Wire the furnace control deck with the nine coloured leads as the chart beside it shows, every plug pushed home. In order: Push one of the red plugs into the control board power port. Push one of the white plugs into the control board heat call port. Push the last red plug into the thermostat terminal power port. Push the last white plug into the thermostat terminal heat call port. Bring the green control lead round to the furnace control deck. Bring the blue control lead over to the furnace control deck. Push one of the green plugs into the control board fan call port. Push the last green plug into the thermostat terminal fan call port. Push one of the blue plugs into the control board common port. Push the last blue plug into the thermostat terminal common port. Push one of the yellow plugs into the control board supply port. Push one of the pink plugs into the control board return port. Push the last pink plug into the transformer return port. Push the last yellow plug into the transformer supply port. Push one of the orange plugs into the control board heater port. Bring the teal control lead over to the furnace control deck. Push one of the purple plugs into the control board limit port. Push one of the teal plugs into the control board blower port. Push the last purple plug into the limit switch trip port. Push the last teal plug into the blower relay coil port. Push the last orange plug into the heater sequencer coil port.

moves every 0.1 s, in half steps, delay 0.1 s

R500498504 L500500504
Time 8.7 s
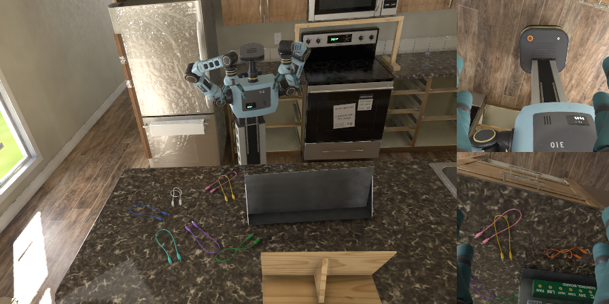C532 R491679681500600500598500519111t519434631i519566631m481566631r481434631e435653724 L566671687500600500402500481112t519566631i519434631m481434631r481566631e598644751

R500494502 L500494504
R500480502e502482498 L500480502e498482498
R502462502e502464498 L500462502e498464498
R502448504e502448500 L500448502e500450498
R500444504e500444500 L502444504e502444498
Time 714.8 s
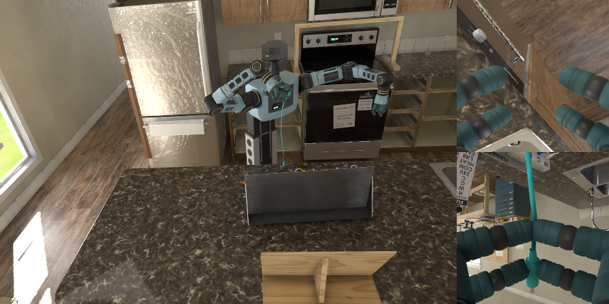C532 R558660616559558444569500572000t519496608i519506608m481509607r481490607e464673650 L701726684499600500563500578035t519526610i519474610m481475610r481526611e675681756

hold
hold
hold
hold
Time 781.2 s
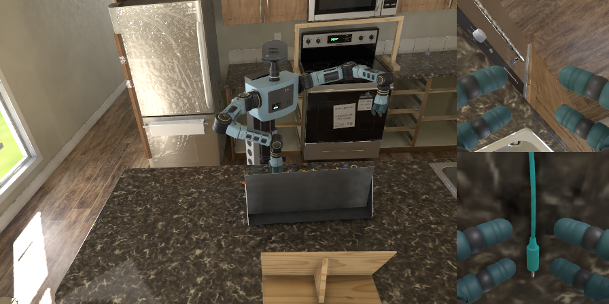C532 R543779625496600500491500600027t519479609i519522609m481521609r481479609e475696639 L701726684500600500563500578035t519526610i519474610m481475610r481526611e675681756

R500532504t500505500i500495500m500495500r500505500e514512495
R498520502t500505500i500495500m500495500r500505500
Rt500505500i500495500m500496501r500505501
Rt500505500i500495500m500496501r500504501
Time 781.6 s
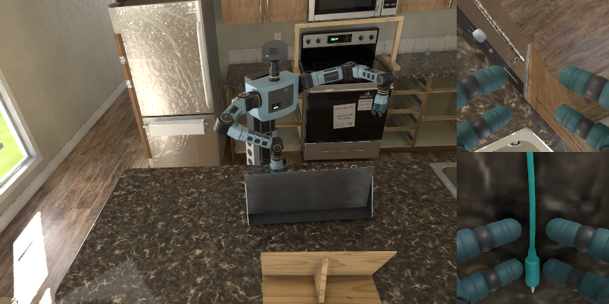C532 R544783625497600499491501600015t519485609i519516609m481515608r481485608e476697638 L701726684500600500563501578035t519526610i519474610m481475610r481526611e675681756

Rt500505500i500495500m500496501r500504501
Rt500505500i500496500m500499501r500504501
Rt500505501i500496501m500502502r500498502
Rt500504501i500496501
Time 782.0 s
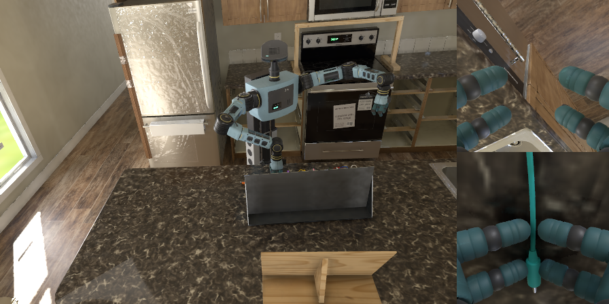C532 R544783625497600499491501600003t519492609i519511608m481512607r481489608e476697638 L701726684499600500563500578035t519526610i519474610m481475610r481526611e675681755

Rt500504501i500496501
Rt500505501i500496501
Rt500501500i500499500m500501501r500500501
Rt500505495i500491493m500492495r500509495
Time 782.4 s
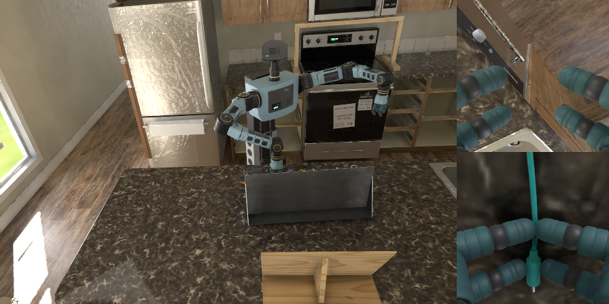C532 R544783625497600499491501600000t519495610i519509609m481513608r481487608e476697638 L701726684499600500563501578035t519526610i519474610m481475610r481526611e675681756

Rt500510490i500483486m500484488r500517488
Rt500514487i500479480m500480483r500520483
Rt500512489i500481482
Ri500482483m500482485
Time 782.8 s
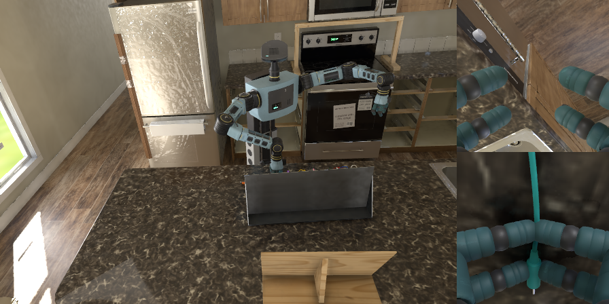C532 R544784625497600499491501600000t519496607i519506607m481511606r481491606e477697638 L701726684499600500563500578035t519526610i519474610m481475610r481526611e675681756

Rr500517485
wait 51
R496498498
R495486494
R492464481500504502500
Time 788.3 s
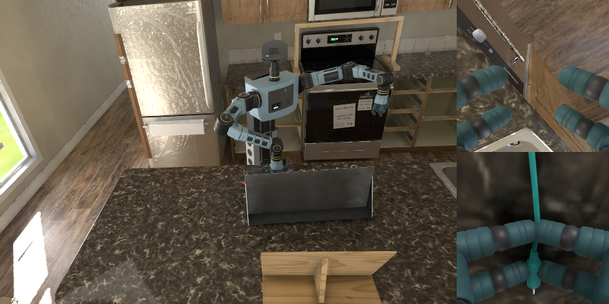C532 R544783625497600499491501600000t519496607i519506607m481510606r481491606e476697638 L701726684499600500563500578035t519526610i519474610m481475610r481526611e675681756

R489436467500510500500
R485410451500528502500
R487390437500548502500
R493380428500572502500
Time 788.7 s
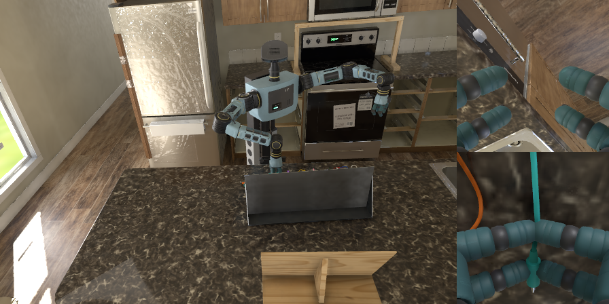C532 R542773619496600499500501600000t519496607i519506607m481510606r481490606e474695639 L701726684500600500563500578035t519526610i519474610m481475610r481526611e675681756

R498374424500592502500e516460494
R506370423502606502500
R508368423502614502500
R510370423502616502500
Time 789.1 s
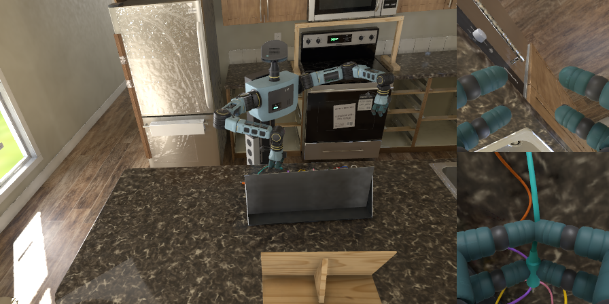C532 R542753606496600502548500588000t519496607i519506607m481510606r481490607e475690639 L701726684500600500563500578035t519526610i519474610m481475610r481526611e675681756

R506376425500618500500
R491398433498614500500
R474428438494608499500
R456468440492592499500
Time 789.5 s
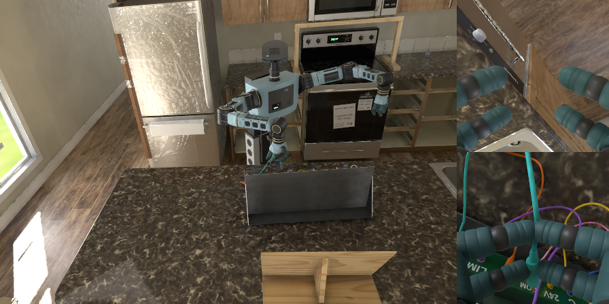C532 R543735594498600505591500541000t519496607i519506607m481510606r481490607e481684637 L701726684500600500563500578035t519526610i519474610m481475610r481526611e675681756

R447502437492574499500
R457522430494548501500e514500495
R471528429494526501500
R486522441496512500500
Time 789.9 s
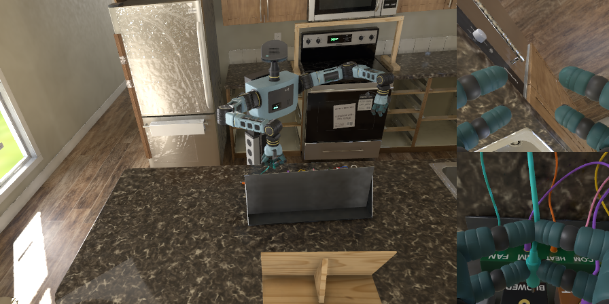C532 R536734584500600502600500503000t519496607i519506607m481510606r481490607e481683637 L701726684500600500563500578035t519526610i519474610m481475610r481526611e675681756

R494516460
R498508480
R499504492
hold
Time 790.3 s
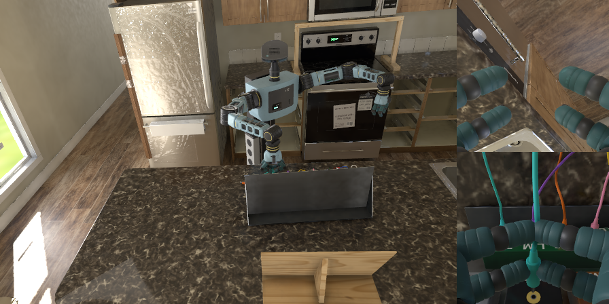C532 R535737577499600501600501500000t519496607i519506607m481510606r481490607e485683635 L701726684500600500563500578035t519526610i519474610m481475610r481526611e675681756

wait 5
R498498504
hold
hold
hold
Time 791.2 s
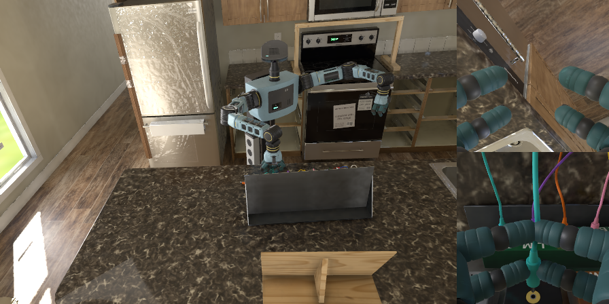C532 R535737577499600500600501500000t519496607i519506607m481510606r481490607e485684635 L701726684500600500563500578035t519526610i519474610m481475610r481526611e675681756

hold
hold
hold
hold
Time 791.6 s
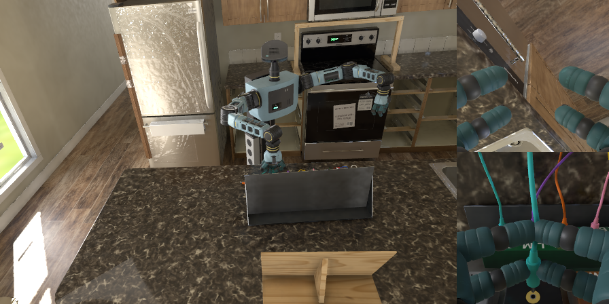C532 R535737577499600500600501500000t519496607i519506607m481510606r481490607e485684635 L701726684499600500563500578035t519526610i519474610m481475610r481526611e675681756

hold
hold
hold
hold
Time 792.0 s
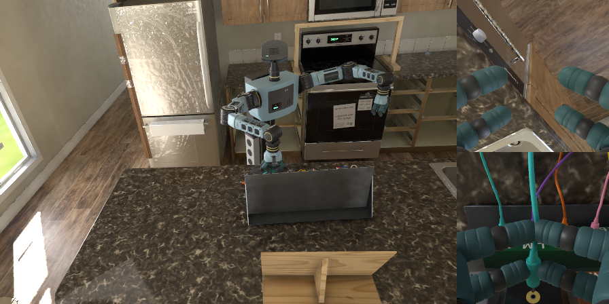C532 R535737577499600500600501500000t519496607i519506607m481510606r481490607e485684635 L701726684500600500563500578035t519526610i519474610m481475610r481526611e675681756

hold
hold
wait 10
R497498494502496502500
R497498486506494501500
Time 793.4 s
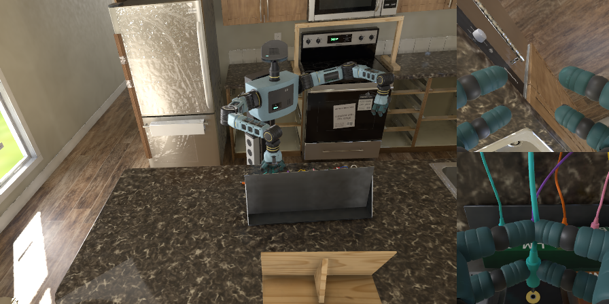C532 R535737577499600500600501500000t519496607i519506607m481510606r481490607e485684635 L701726684499600500563500578035t519526610i519474610m481475610r481526611e675681756

R498500484
R498504484
R499508486
R499508486r500518484
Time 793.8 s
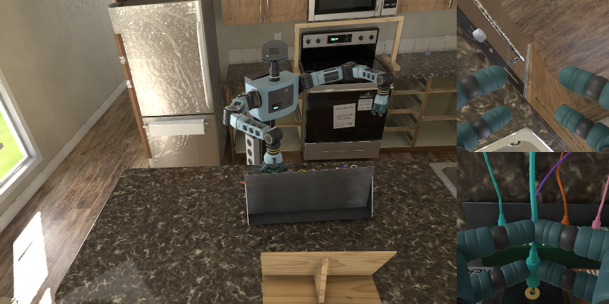C532 R534738574499600503600501503000t519496607i519506607m481510606r481490607e489684634 L701726684500600500563500578035t519526610i519474610m481475610r481526611e675681756

R499504486
R499500488
R501498488
R500498484
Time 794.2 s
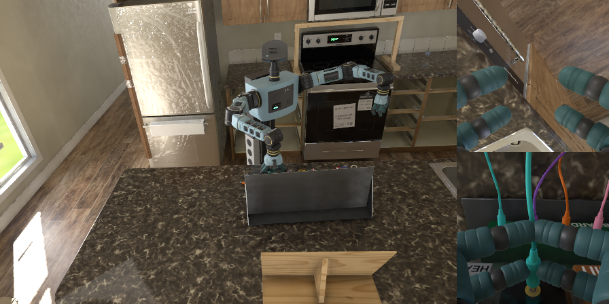C532 R534738572499600503600501503000t519496607i519506607m481510606r481490607e491684633 L701726684500600500563500578035t519526610i519474610m481475610r481526611e675681756

R500500482
R498500482
R498500480
R498500478
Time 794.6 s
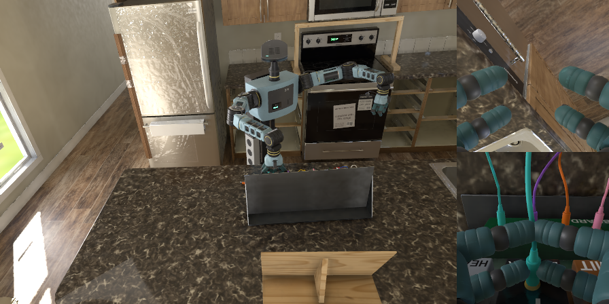C532 R534738570499600503600501503000t519496607i519506607m481510606r481490607e494685633 L701726685499600500563501578035t519526610i519474610m481475610r481526611e675681756

Rr500517485
hold
R499502494
R500504500
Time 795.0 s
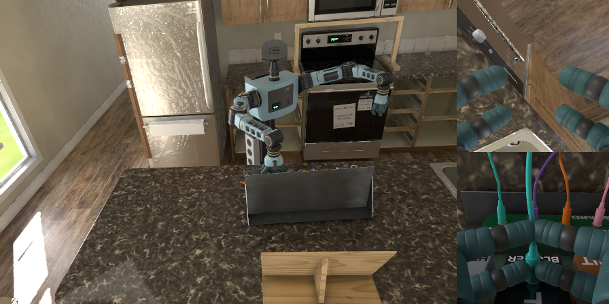C532 R534738569499600503600501502000t519497607i519506607m481509606r481491607e496685632 L701726685499600500563501578035t519526610i519474610m481475610r481526611e675681755

R498504504m500483485
R499504506
hold
hold
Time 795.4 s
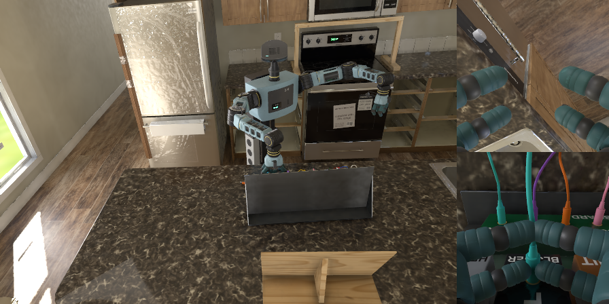C532 R534738569499600502600501502000t519497607i519506607m481509607r481491607e494684633 L701726684499600500563500578035t519526610i519474610m481475610r481526611e675681755

hold
hold
R498498502500500500500
hold
hold
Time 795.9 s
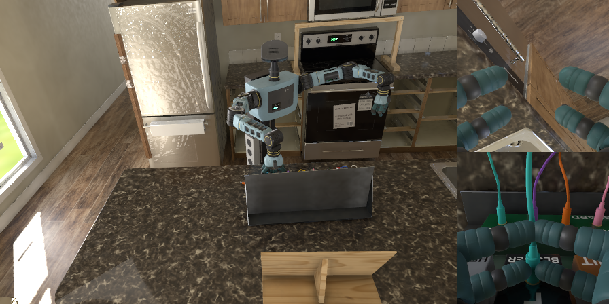C532 R534738569499600502600501502000t519497607i519506607m481509607r481491607e494684633 L701726684500600500563500578035t519526610i519474610m481475610r481526611e675681756

Rt500512490
R498500504t500510491i500484484m500484485r500516485
R498502504t500500497i500494493m500493493r500507493
R499504506502498500500t500487502i500511501m500508501r500492501
Rt500478503i500519503m500516503r500483503
Rt500478504i500521503m500519504r500481504
